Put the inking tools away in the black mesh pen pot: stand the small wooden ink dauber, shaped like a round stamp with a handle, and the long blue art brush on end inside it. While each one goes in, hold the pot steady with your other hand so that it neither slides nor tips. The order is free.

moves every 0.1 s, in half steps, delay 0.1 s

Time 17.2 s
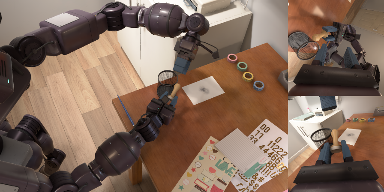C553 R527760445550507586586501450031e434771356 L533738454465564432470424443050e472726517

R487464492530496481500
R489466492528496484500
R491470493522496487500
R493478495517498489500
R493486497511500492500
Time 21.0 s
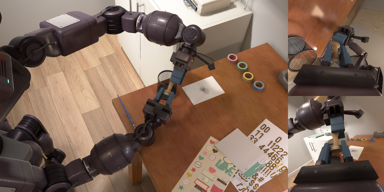C553 R523748442545471585588500453032e425777366 L530745448464564433469424443024e471730517

R500500500500500500540
R500500500500500500533
hold
hold
hold
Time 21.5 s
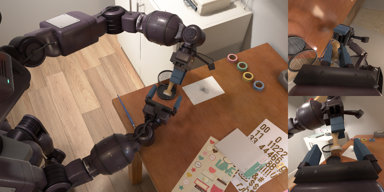C553 R523748442545471585588500453094e425777366 L530745448464564433469424443024e471730517

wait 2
L503498504502502498500
L506492511507502495500
Re505498491 L506490513509500495500
R500498500e512494474 L503492510
Re519490463 L502498502502500500500
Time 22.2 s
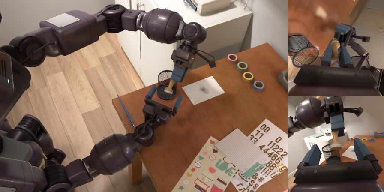C553 R523748443545471585588501453094e426777365 L531744450465568436467427440024e471728517

Re519490463
Re519488465
Re519486467
Re518486469
Re516486473
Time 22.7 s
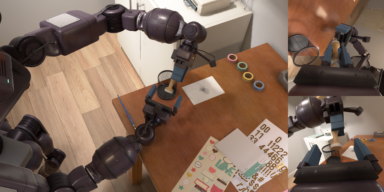C553 R523748442545471584588501453094e430774356 L531744450465569436467427440024e471728517

Re516484473
Re517484475
R497502505494502501500 L501496510507502495500
R492510513491504505500 L507490521517502489500
R487514524485510508500 L504486526524504484500
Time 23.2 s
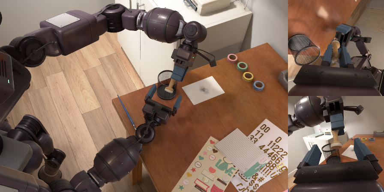C553 R523749443546474585588500452094e434771350 L532743451466571439465430438024e471727517

R481520535480514513500 L496488525530504481500
R478526540476516516500 L489496524532504481500
R476528542474516518500 L487498522532504481500
R484534543476516516500e546414497 L487498522532504481500
R499536545480514513500e531438530 L487498522532504481500
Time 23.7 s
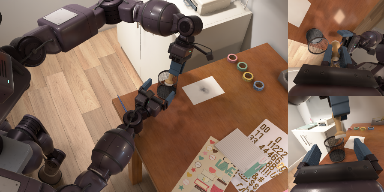C553 R518755453559497581581501441094e443758342 L530741457478589461453455424024e470719521

R514538551487508508500e512474557 L485502522532504481500
R532532550 L487504520532504481500
R535532547 L489504522530504481500
R530526542 L489508524528504482500
R520518527 L491512524524502486500
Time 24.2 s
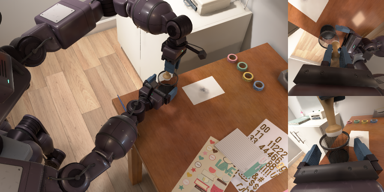C553 R524764465563505578578500437094e445753357 L527742463493599488445486418024e466712524

R510510511 L495514521519502489500
L498510512511502494500
L497506507
L500500502502500498500
R500500500
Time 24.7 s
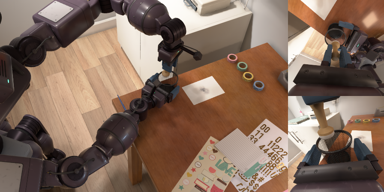C553 R525766468563505578578500437094e442755364 L525745467500600500443500418024e464709526

L500500500
hold
hold
R500500500500500500480
hold
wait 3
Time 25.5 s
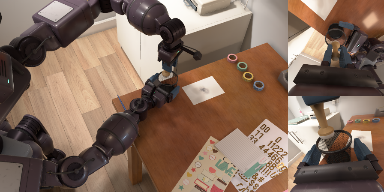C553 R526766468563505578578500437093e442755364 L525745467500600500443500418024e464709526

hold
hold
R500500500500500500494
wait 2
L500520502
L500542502
L500564502e498510502
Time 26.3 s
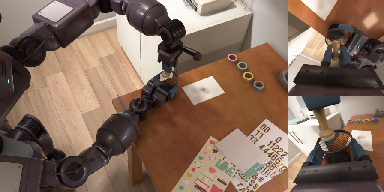C553 R525766468563505578578500437079e442755364 L525747467500600500443500418024e464709527

L502574500
L500572500
L500566500
L500550500
L500540500
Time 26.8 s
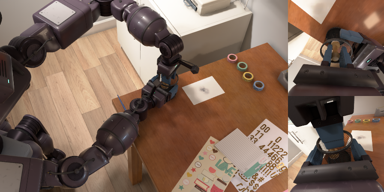C553 R525766468563505578578500437079e443755364 L525765467500600500443500418024e463714527

L500532500
L500528500
L500516500
L500506500
hold
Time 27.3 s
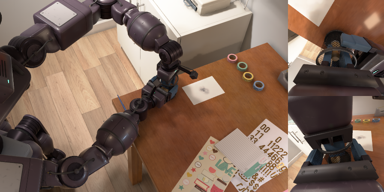C553 R525766468563505578578500437079e442755364 L525771467500600500443500418024e463717527

hold
L500504500500498500510
L500504500500500500508
hold
hold
L500490502500498500497
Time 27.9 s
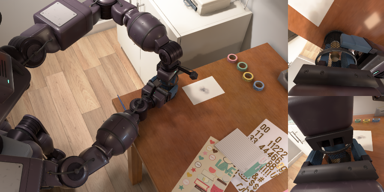C553 R525766468563505578578500437079e442755364 L525771467500600500443500418033e464717527

L500472502
L500450500
L500438498
L500438500
L500450500
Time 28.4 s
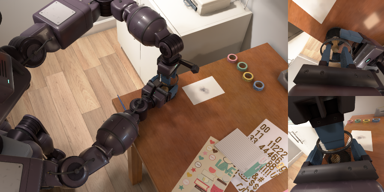C553 R525766468563505578578500437079e442755364 L525761467500600500443500418030e463714527

L500468500
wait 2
L500500500
hold
R500500500500500500516
hold
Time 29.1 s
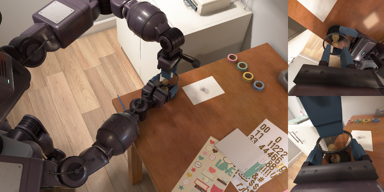C553 R525766468563505578578500437079e442755364 L525755467500600500443500418030e463712527

hold
hold
hold
hold
R495496493
R485492480
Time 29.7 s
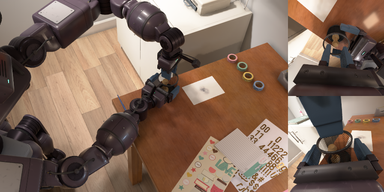C553 R525766468563505578578500437094e442755364 L525755467500600500443500418030e463712527

R472486462
R460482449
R450480437
R441480426
R435482419 L493500491500504500500
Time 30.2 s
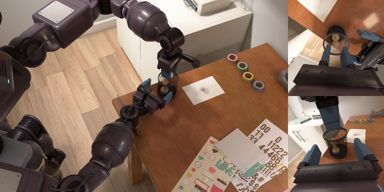C553 R516762455563505578578500437094e446752346 L525755467500600500443500418030e463711527

R435480419 L479500479500510500500
R433482419 L460498463500516500500
R433482419 L446496449500522500500
R433482417 L434498435500528500500e507502493
R435480419 L424502426500530500500
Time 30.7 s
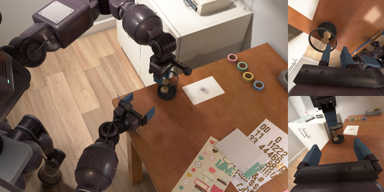C553 R498758434563506578578500437094e443748318 L516755458500600500433500426030e463712527

R438482420 L420510423500532500500
R441486426 L420524425500532500500
R450488437 L429538430500530502500
R460488451 L434546435500528502500
R475490467 L443544446500524500500
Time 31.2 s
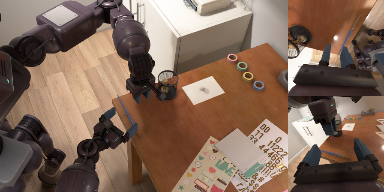C553 R483754415563506578578500437094e434745296 L497761440500600500415500447030e468719522

R489496483 L455536458500518500500
R497498496 L472524472500510500500
hold
L497504496500502500500
R500498500
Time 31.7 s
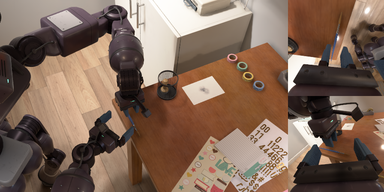C553 R481753412563505578578500437094e431744292 L488767432500600500410501457030e472728516

hold
hold
hold
L502520498
L503540495
R500502500 L503558495
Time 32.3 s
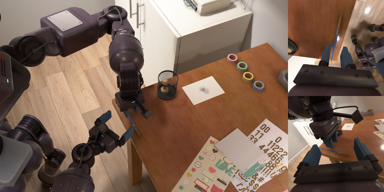C553 R481753412563505578578500437094e431744292 L488770431500600500409500458030e472729516

L506562497
L502560498
L502550500
L500530500
L500512500
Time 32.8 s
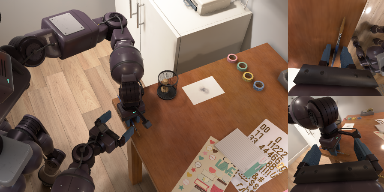C553 R481753412563505578578500437094e431744292 L489784431500600500409500458030e471736515

hold
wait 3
L500502500500498500470
hold
hold
hold
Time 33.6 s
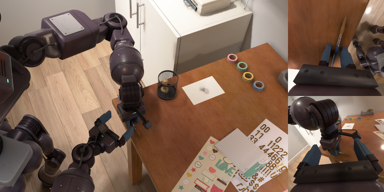C553 R481753412563505578578500437094e431744292 L489785431500600500410500457029e471737515

hold
hold
hold
Le496516501
Le492530499
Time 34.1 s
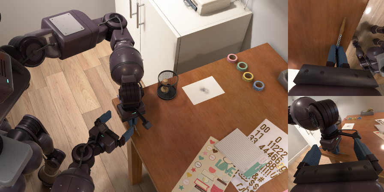C553 R481753412563505578578500437094e431744292 L489785431500600500410500457008e471737515

Le490534498
L502488500498500498500
L502468500496500499500
L512442500490500498500
L525424502483500494500
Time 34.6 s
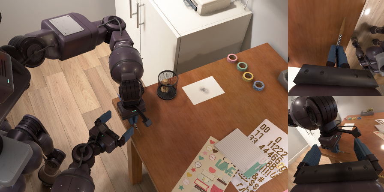C553 R481753412563505578578500437094e431744292 L489780431501600498410500457008e469741515

L535408507475500492500
R500500502 L540400510470500488500e479460537
R510500513 L544398514466500487500e473468536
R522500527 L545400516466500489500
R537496547 L545398518466500487500
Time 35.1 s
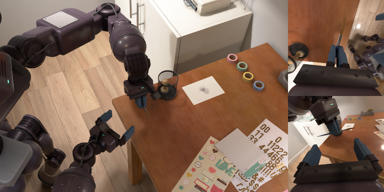C553 R482753414563505578578500437094e432744293 L500756433510596474410497457008e466731523

R547498560 L543400520464500487500
R557498574 L546412526464500487500
R565498581 L548426527462500487500
R567494587 L549440529462500487500
R567494587 L549452531464500487500
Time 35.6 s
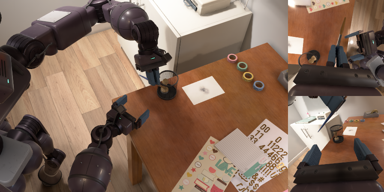C553 R496752431563505578578500437094e442744309 L512733438519581444409493459008e458726530

R565496583 L548462535464500487500
R562496576 L546468538464500487500
R552496563 L546472540463500485500
R538498549 L546474540463500485500
R522500527 L547478542462498487500
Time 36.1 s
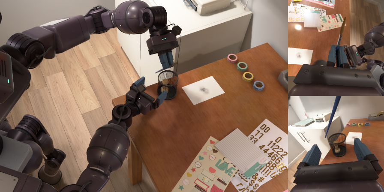C553 R512751451562505578578500437094e449742333 L524723448528556422408491462008e454741530

R510500511 L545480542462498487500
L536488541464500487500
R500500500 L528498538468500489500
L515510534474500490500
L504516526479500493500
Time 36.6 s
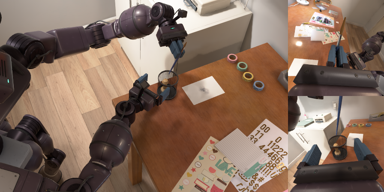C553 R514751453563505578578500437094e450741338 L533720459532525409407489464008e452757523

R500500500 L498514514487500496500
hold
L500502500
L500502500500500500500
hold
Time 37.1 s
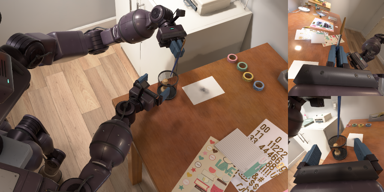C553 R514751453563505578578500437094e450741338 L533722461533518407407489465008e450764521

hold
hold
R505514509
R515530520
R523544531
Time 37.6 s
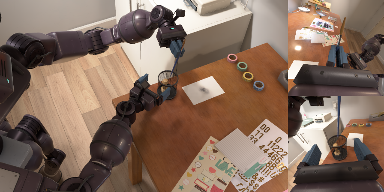C553 R515753455563505578578500437094e450742339 L533722461533518407407489465008e450764521

R530546536
R530544542
R533538544
R532532540
R525526531
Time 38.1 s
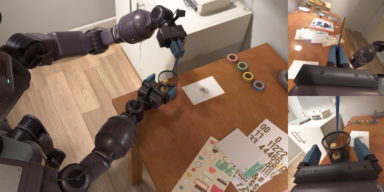C553 R523763465562505578578500437094e445752355 L534722461533518407407489465008e450764520

R515516518
hold
hold
R500502500
L500500500
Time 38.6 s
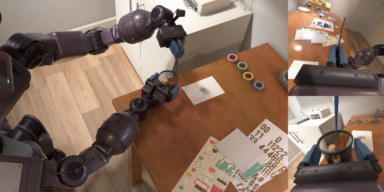C553 R525766468563505578578500437094e442755364 L533722462533517407407489465008e450764521

hold
R500498500
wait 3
R500500500500500500481
hold
hold
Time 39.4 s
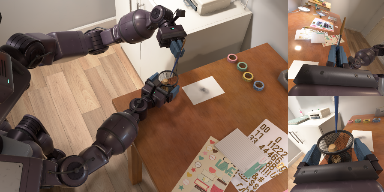C553 R525766468563505578578500437094e442755365 L533722462533517407407489465008e450764521

hold
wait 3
R500500500500500500495
hold
hold
L501516496
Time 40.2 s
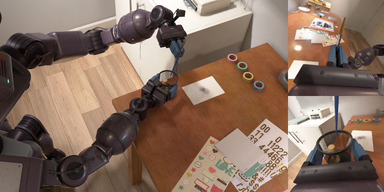C553 R525766468563505578578500437079e442755365 L533722462533517407407489465008e450764521

L503536493
L503558493
L504568497500500502500
L502574498
L502570498502500502500
